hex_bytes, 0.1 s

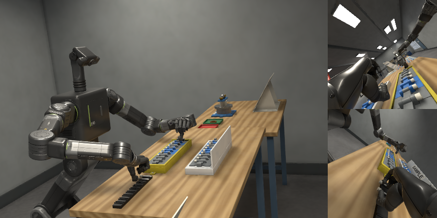R -167 557 1504, 9 96 26, 34 -28 90, 9, tips 17 30 107, 18 64 107, 7 44 74, -10 40 66, -22 39 59. L 22 477 1817, -22 57 -79, 15 82 55, 22, tips 17 -22 107, 17 -73 108, 7 -44 74, -10 -40 66, -21 -39 59. Base. Camera 580, -2 18 98, 99 11 0

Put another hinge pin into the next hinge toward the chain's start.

804802826800800800E7F8008008008008008008008008008008008008008008008057FF7FE800800800C65800800800800800800800800800800800800800800800800800800
